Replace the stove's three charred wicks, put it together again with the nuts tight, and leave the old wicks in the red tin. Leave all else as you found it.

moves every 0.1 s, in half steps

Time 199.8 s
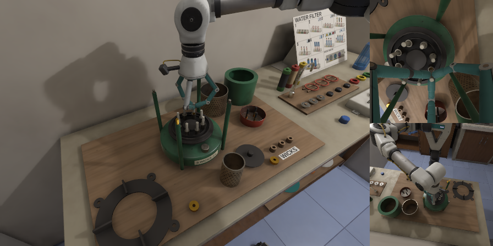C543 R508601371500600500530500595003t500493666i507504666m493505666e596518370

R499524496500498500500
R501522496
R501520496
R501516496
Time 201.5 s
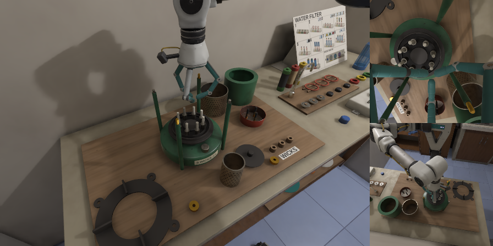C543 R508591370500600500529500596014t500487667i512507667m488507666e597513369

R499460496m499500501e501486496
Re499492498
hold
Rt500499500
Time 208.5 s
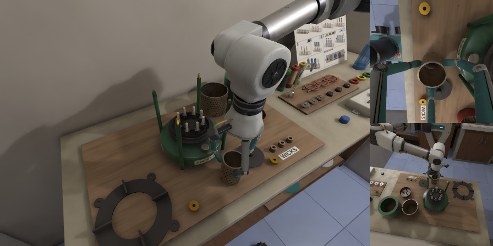C543 R533608324500600500499500600054t500468699i529518699m471517699e605516372

R480410522e516454492
R472394532e514452491
R466390539e509456490
R461390544m520490494e505458489
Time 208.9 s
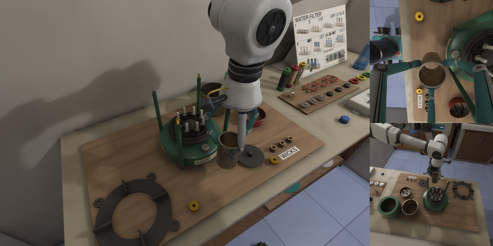C543 R529592330500600500499500600054t500468699i529518699m471517699e607508370

R457394549e495462486
R454400555e489464485
R448408564
R439436574
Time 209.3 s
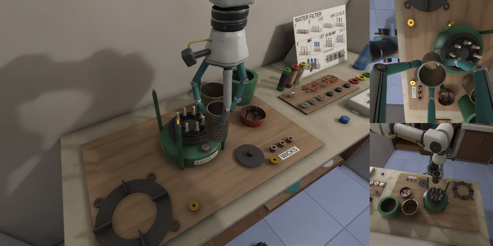C543 R521574340500600500499500600054t500468699i530518699m471517699e605501368

R431468582
R427492590
R430502588
R447512566
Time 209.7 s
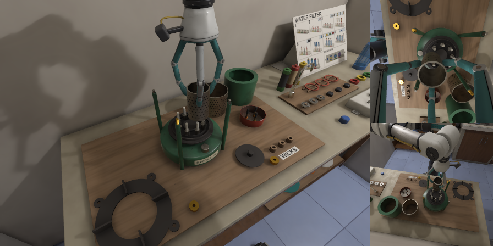C543 R509571355500600499499501600054t500468699i530518699m471518699e597503366

R468522540
R486522517
hold
hold
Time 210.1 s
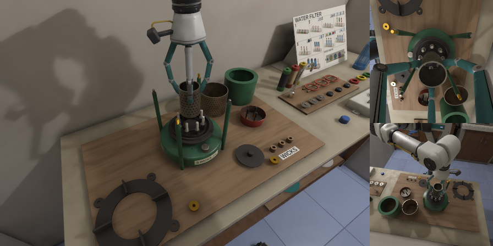C543 R505574361500600500499500600054t500468699i530518699m471518699e594505366

hold
R499512494502500500500
R500528492504500501500
R500550492
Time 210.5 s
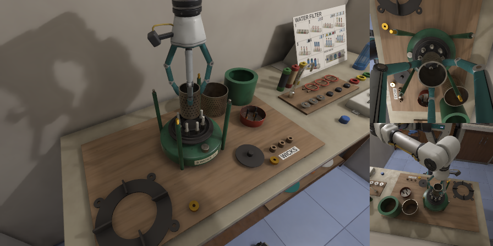C543 R505576360500600501499499600054t500468699i530518699m471518699e594506366

R499562496e500528508
R501558496e500526508
R500544498e499518506
R499530498
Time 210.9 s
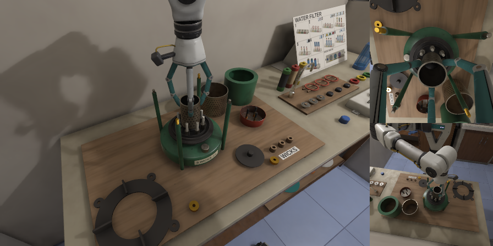C543 R505586360500600502499498600054t500468699i530518699m471518699e594510367

R499524496
R499516496
hold
hold
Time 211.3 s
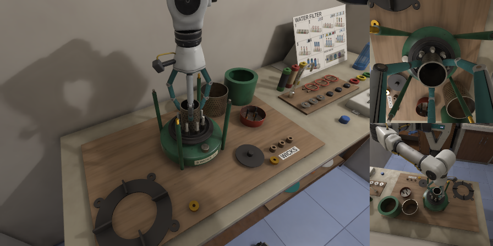C543 R505590360500600502499498600054t500468699i530518699m471518699e594511367

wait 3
R500500498
hold
hold
R499500498500498500500t500507499i490494498m510494498
R499500498500496500500t500500501i500500501m500500501
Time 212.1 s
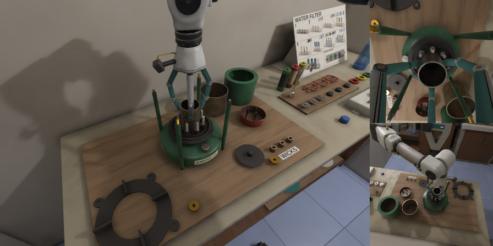C543 R505590360500600501498499600055t500468699i530518700m471518699e594511368

R499500498500496500500t500499500i501500500m499500500
R499496496500496500500t500499500i501501500m499501500
R499480496t500498499i501501499m499501499
R499460496500502500500t500497500i502501500m498501500
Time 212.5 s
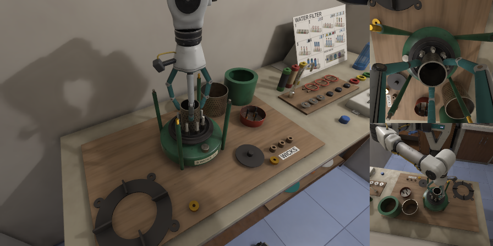C543 R505588360499600501496499600060t500465699i532519700m469519699e594511367

R500446498t500492500i505503500m494503500
R500444498500504500500i504502500
R499460498i503501500
R499478498500502500500t500498501
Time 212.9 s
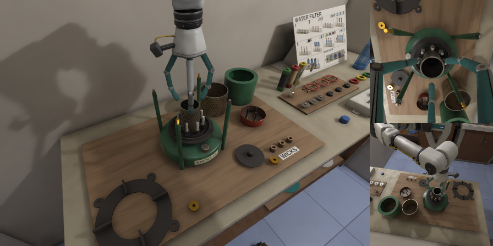C543 R505580360499600501498499600072t500458699i537521700m464522699e594508367

Rm499500500
hold
hold
R505484495500502500500t500506500i495497500m505497500
R517468490t500511500i490494500m510494501
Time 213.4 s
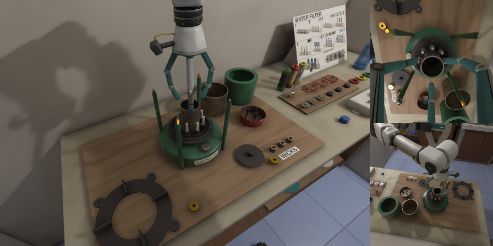C543 R505579360499600501499499600066t500461700i534520700m466520699e594507366

R544454480500508500500t500512500i489494500m510494501
R573450470500512500500t500513500i489494500m510494500
R595450463500516498500t500502499i498499499m502499499
R606452460499518498500t500506498i492496498m508495498e595468508
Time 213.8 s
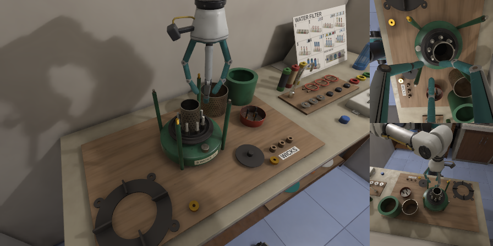C543 R518571355499600501506499600043t500472699i524514699m476514699e604502368

R611464457499520498500t500503500i498499500m502498500
R613478457498520500500i497498501m503498501
R614492455498520500500t500499501i500500501m500500501
R611508457499518498500t500506498i491495497m509495497
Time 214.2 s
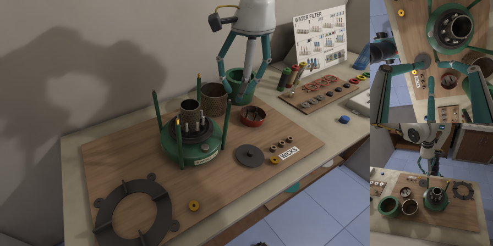C543 R538567348499600501518499598034t500476700i520511699m480511700e622499369

R593542463499516498500t500503500i498499500m502499500
R571576470499512498500t500504499i495497499m505497499e562532509
R546604480499508498500t500498501i503502501m497502501e540546514
R528616486e521552515
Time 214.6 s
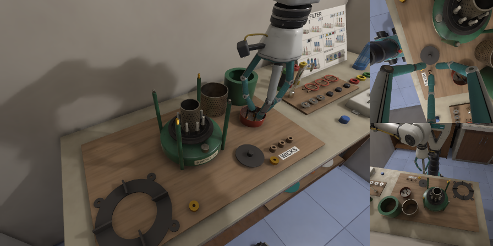C543 R550581344500600500525500597027t500479699i516510699m483510699e634503370

R514622491i503502501e508556516
R508622494500502500500
R505620495
R503612495
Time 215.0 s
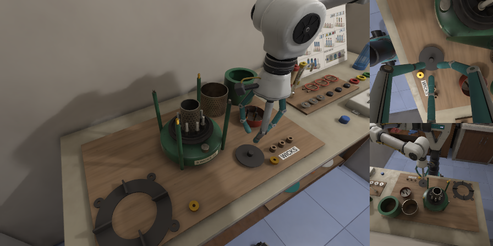C543 R552602343500600500526500597030t500478699i518511699m481511699e634513373

R503592497
R501568496
R501538496
R500516498
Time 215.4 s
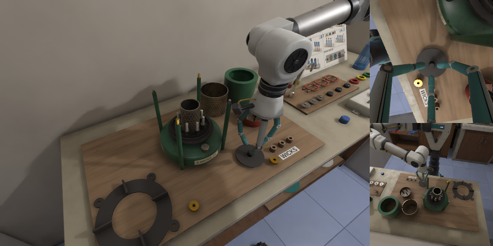C543 R552614343500600500526500597030t500478699i518511699m481511699e632520374

hold
hold
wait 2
R500514498
R500530498e501514502
